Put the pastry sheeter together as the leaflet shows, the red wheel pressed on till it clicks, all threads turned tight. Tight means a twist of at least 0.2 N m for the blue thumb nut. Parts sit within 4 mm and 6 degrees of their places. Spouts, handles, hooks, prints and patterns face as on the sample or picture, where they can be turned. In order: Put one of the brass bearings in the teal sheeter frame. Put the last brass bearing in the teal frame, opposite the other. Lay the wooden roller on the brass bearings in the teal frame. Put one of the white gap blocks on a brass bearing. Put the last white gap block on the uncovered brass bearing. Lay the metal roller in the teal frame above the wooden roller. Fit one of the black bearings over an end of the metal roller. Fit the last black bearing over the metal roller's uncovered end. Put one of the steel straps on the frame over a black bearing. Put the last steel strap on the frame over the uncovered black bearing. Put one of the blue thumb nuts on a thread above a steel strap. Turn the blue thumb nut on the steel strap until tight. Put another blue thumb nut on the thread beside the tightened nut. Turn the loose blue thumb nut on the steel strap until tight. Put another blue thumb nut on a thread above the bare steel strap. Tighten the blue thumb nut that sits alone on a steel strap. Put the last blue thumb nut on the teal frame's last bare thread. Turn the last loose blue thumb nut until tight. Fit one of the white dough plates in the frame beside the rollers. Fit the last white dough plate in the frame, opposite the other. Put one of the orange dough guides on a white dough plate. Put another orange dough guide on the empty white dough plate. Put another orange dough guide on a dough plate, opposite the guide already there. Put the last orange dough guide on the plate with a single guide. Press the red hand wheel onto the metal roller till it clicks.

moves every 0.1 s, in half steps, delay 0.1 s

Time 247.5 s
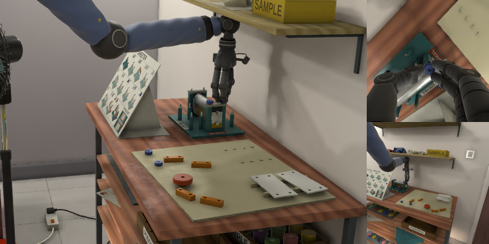C518 R543642773498600496456495410013t500482676i515517677m485517677e444581705

hold
R496494498t500508497i500495498m500496499
R496492498500496500500t500503499i500498499m500499499
R496488498500482500500t500499500i500501500m500501500
R496484498500462500500t500498500i500502500m500502500
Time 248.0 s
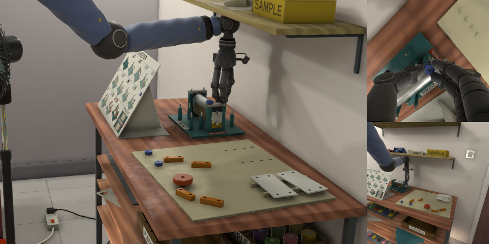C518 R543641773498600495457495410014t500481676i515517677m485517677e444581705

R496484498500432500500t500497499i500504500m500504500
R494490499500404500500t500498500m500503500
R492496499500390500500t500497500m500503500
R494496499502388500500i500502501m500502501
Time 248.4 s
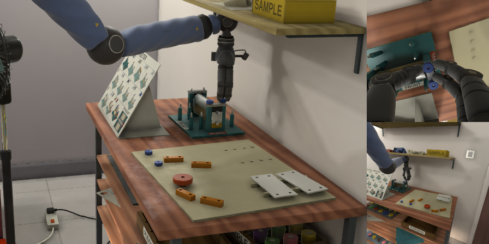C518 R542640773501600494512494401020t500478676i515521678m485520677e442584701

R494496497502390500500t500498501m500502501
R494496497500390500500
R494498495500390500500
R496496496502390500500m500501500
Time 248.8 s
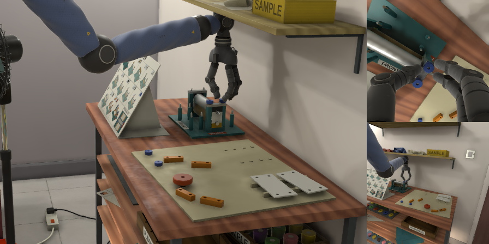C518 R542640773504600496581494442024t500476677i515523678m485522678e436590698

R496496496502390500500
R496496498500392500500
R498494496500390500500
R498496496500390500500
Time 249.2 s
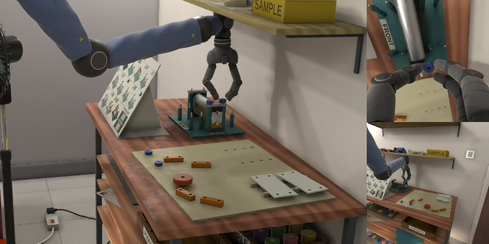C518 R542640772505600501598495520025t500476677i515523678m485523678e431594698

R498496496500390500500
R498496496500390500500
R500496496500390502500
R500498498500394502500
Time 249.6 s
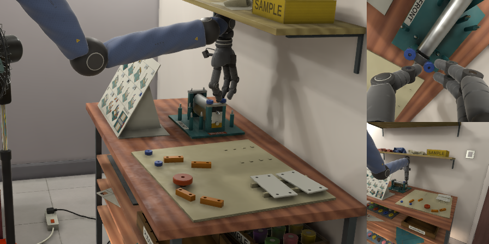C518 R542640772503600504552495585025t500476677i515523678m485523678e430594701

R500504498500420500500
R498508500500450500500
R498506498500478500500
hold
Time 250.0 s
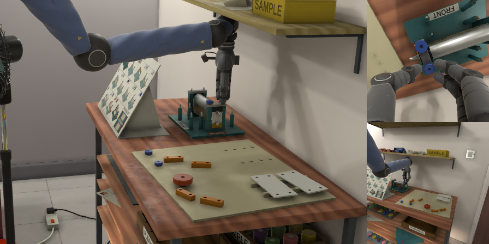C518 R542641772500600505503495600025t500476677i515523678m485523678e432591705

R496496500500500500500
Rt500505500i500495500m500496501
Ri500494500m500496501
Rt500505500m500495500
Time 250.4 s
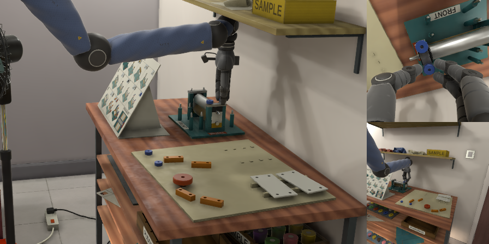C518 R542642772500600505502495600021t500478677i515521679m485522678e432591705

Rt500504499i500497499m500497499
Rt500509496i500494497m500494497
Rt500510496i500492497m500493497
R498494498500506500500t500508497i500494498m500495498
R496494500500544500500t500506498i500496499
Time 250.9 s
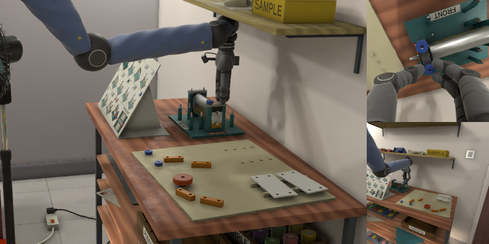C518 R542642772500600505502495600014t500481676i515517678m485519678e432591705

R496494502500584500500
R494494501500604498500t500507498i500495499
R496494502500606498500t500508497i500494498m500494498
R496496502500606498500
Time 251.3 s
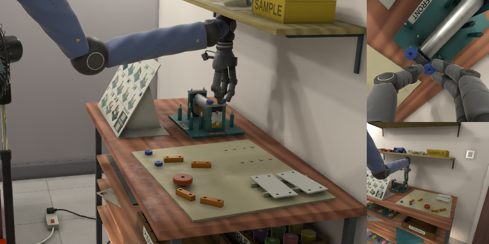C518 R542642772503600504559495580015t500481677i515517678m485519678e430593702

R496496502500606498500
R498496502500606498500t500507497i500495498m500496499
R498496502500606500500
R498496502500606500500
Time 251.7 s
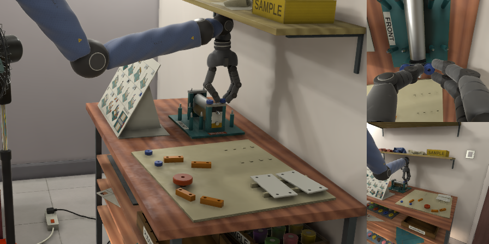C518 R541642773505600501599495514015t500481677i515517678m485518678e430594698

R498496502500606498500
R500494502500606498500t500508497m500495498
R500494502500606500500
R500496500500606500500
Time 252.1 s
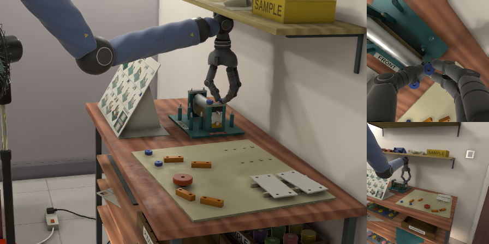C518 R542642773504600498579495439015t500481676i515517678m485518678e435592698

R500496500498606500500t500509497i500494498e526470521
R500494500498606500500
R500496498500606500500m500495499
R500496498500604500500
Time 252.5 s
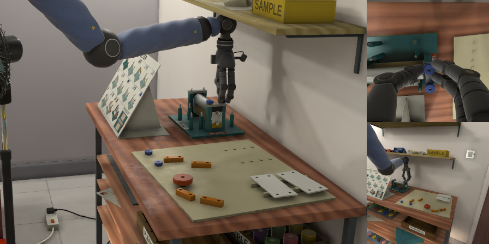C518 R542642773501600495512495401014t500481676i515517678m485518678e440587701

R500494498498600500500
R498494498498564500500
hold
Rt500507498i500496499m500497499
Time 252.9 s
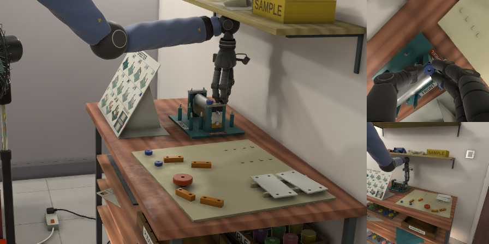C518 R543642773498600495456495410014t500481677i515517678m485518678e444581705

hold
Rt500506498i500497499
Rt500502499i500499500m500499500
R496492498500496500500t500499500i500501500m500501500
R496486498500484500500t500498500i500502500m500502500
R496482500500464500500t500497500i500504500m500504500
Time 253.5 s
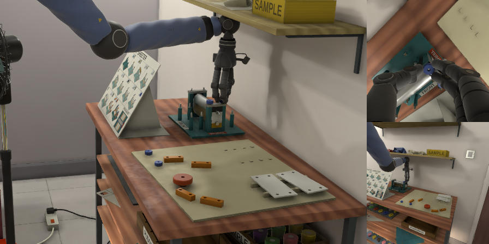C518 R543641773498600495458494409017t500479677i515518678m485518678e444581705

R496486500500434500500i500504500m500504500
R494492499500408500500t500498500i500504500
R492496499502394500500
R494494499502392500500
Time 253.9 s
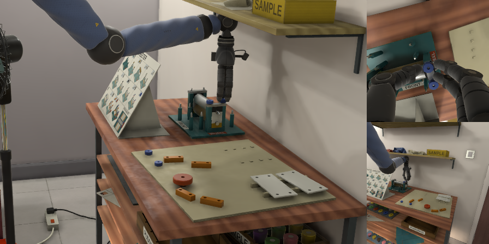C518 R542640773500600494511494401023t500476677i515522678m485522678e442584701

R494496497500394500500
R494496497500394500500
R494498495502394500500
R496496496502392500500
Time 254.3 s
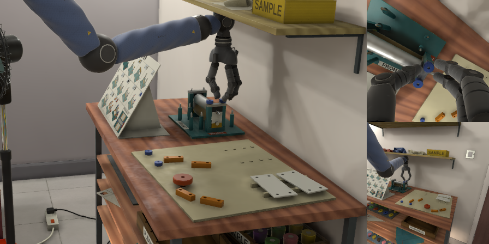C518 R542640773504600496579495439024t500476677i515523678m485523678e437590698

R496496496502392500500
R496496498500394500500
R498496496500394500500
R498496496500394500500
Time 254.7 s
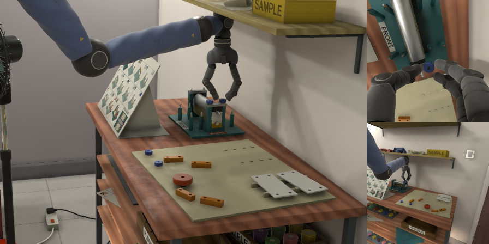C518 R542640772505600500599495514024t500476677i515523678m485523678e432594698

R498496496502392500500
R498496496500394500500
R500496496500394500500
R500496498500398502500
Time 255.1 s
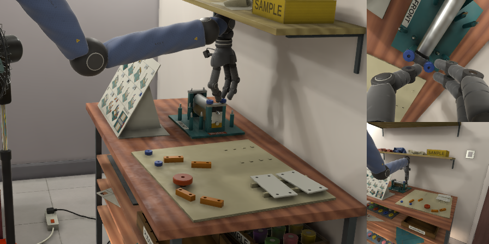C518 R542640772503600504559495581024t500476677i515523678m485523678e430594701

R498504498500422502500
R498508500500450500500
R498506498500476500500
hold
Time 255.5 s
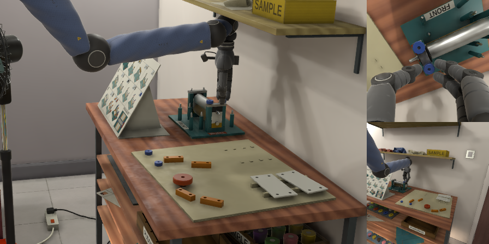C518 R542641772500600505512495599024t500476677i515523678m485523678e431591704

hold
Rt500505500i500496500m500496500
Ri500495500m500495500
Ri500495500m500495500
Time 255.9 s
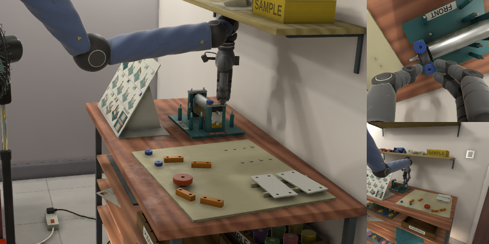C518 R542642772500600505511495599020t500478677i515521678m485521678e431591705

Rt500506498i500496499m500496499
Rt500509496i500494497m500493497
Rm500494498
R496496500500508500500t500507497i500494498
R496496502500542500500t500508497m500494498
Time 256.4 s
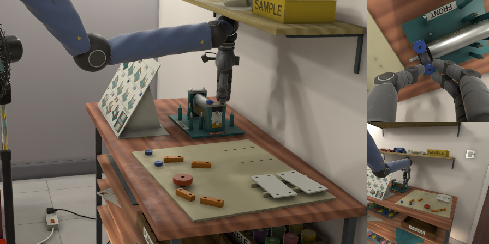C518 R542642772500600505511495599014t500482676i515518677m485518678e431591704

R494496501500580498500t500509497i500493498m500493498
R494494501500602498500
R496494502500606498500
R496496502500602500500t500508497i500495498m500495498
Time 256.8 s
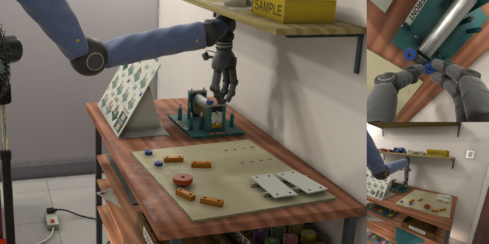C518 R542642772503600504565495576013t500482676i515517677m485517678e430594701

R496496504500604500500t500507498i500495499
R498496504500604498500i500496499m500496499
R498496502500604498500t500506498
R498496502500602498500i500497499m500497499
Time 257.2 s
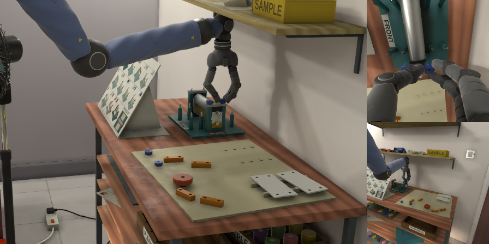C518 R541642772505600501600495508013t500482677i515517678m485517678e431594698

R500496502500602500500t500505498i500498499m500498499
R500496502500604500500t500504498
R500496502500604500500t500504499i500499500
R500498502498604500500i500498500
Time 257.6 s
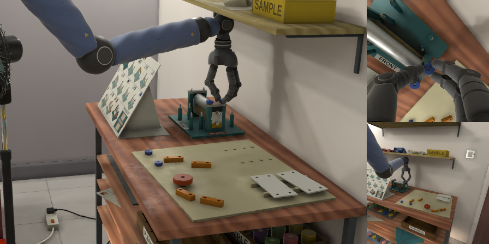C518 R542642773504600497577495437014t500481676i515517678m485517678e435591698

R502496500498604500500t500506498i500497499m500497499
R502496498498602498500
R500496498500604498500e523470529
R500496498500604500500t500505498i500498499m500498499
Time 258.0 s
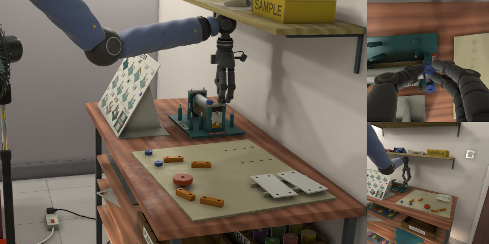C518 R542642773501600495511495401013t500481677i515517678m485517678e441586701

R500496498500596500500
R500496498498560500500
R498496498498522500500t500506498i500497499m500497499
Rt500507497i500496499m500496499
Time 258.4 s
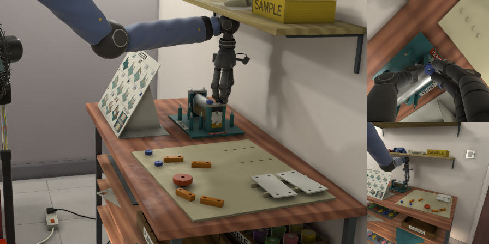C518 R543642773498600495457495410014t500482676i515517677m485518677e445580705

Rt500508497
Rt500506498i500497499m500497499
Rt500502500i500499500m500499500
R496494498500498500500t500499500i500501500m500501500
R496488498500484500500t500498500i500502500m500502500
R496484498500464500500t500497500i500504500m500504500
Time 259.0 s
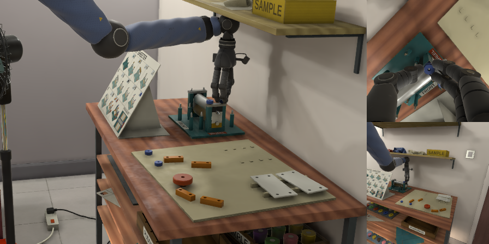C518 R543642773498600495458495409015t500480677i515518678m485518678e445580705

R496484498500434500500t500497500m500504500
R494490499500408500500t500497500
R492496499500394500500i500502500
R492496499502392500500
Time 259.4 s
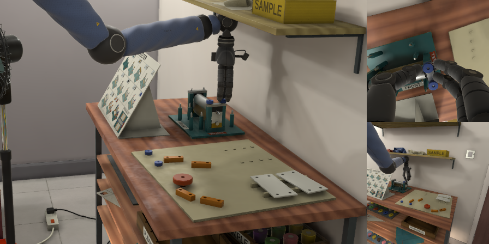C518 R542640773501600494511494401023t500477677i515521678m485522678e443584701

R494496497502394500500t500499500m500501500
R494496497500392500500
R494496497500392500500
R496494498502394500500
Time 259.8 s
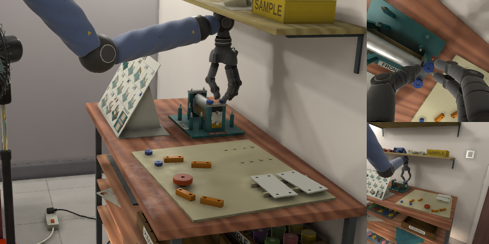C518 R542640773504600496580494440025t500476677i515522678m485523678e437590698

R496496496502394500500
R496498496500392500500
R498496496500392500500
R498496496500392500500
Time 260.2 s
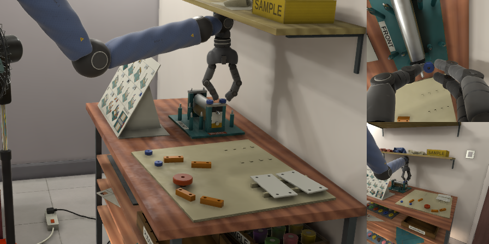C518 R542640772505600501599495515025t500476677i515522678m485523678e432594698

R498496496500392500500
R498496496500394500500
R500494496500394500500
R500496498500398502500
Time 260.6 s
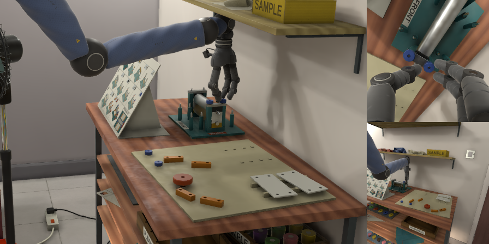C518 R542640772503600504557495582025t500476677i515522678m485523678e430594701

R500504498500422502500
R498510500500450500500
R496506500500476500500
hold
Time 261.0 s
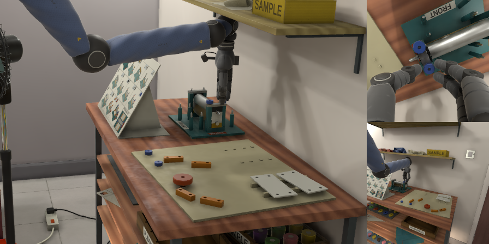C518 R542642772500600505510495599025t500476677i515522678m485523678e431592704

R498496498
Rt500505499i500497500m500497500
Ri500496500m500496500
Rt500505500i500496500m500496500
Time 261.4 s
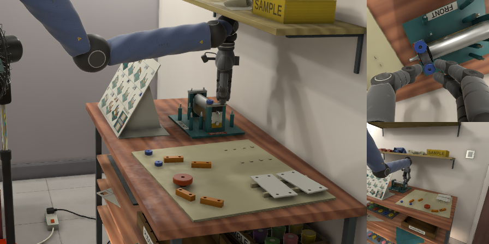C518 R542642772500600505509495599021t500478676i515521678m485522678e431591704

Rt500499500i500501500m500501500
Rt500507497i500494498m500495498
R496496500t500515494i500488496m500489496
Rt500519492i500485495m500486495
Ri500486494m500486495
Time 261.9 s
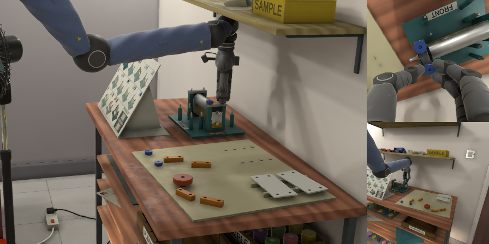C518 R542642772500600505509495599014t500482675i515518677m485519677e431591704

R496496500500506500500t500518492i500486494m500486495
R496496500500542500500t500516493i500486495m500487495
R496496502500582498500t500515494i500488496m500488496
R494496501500602498500t500516494
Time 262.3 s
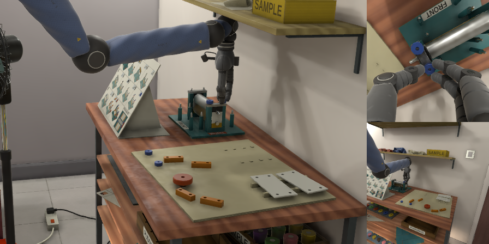C518 R542642772501600505530495595013t500482675i515518677m485518677e431592704

R494496501500604498500
R496496504500604500500
R498496504500604498500t500514494i500489496m500490496
R498496504500606498500t500513494i500490496m500491497
